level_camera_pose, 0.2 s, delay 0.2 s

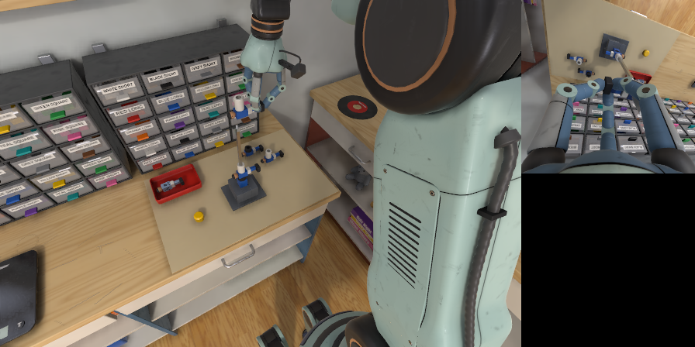R -3 353 489, -9 99 -5, -97 -10 -24, 10, tips 0 -13 146, 12 7 146, -11 6 146. Base. Head -28 52. Camera 693, 0 78 62, 100 0 0
R499588372491599495403490476010t500500500i500500500m500500500 B500500500 E500500

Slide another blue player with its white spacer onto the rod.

R497592371491599495403490476000t500513493i481489488m519492488
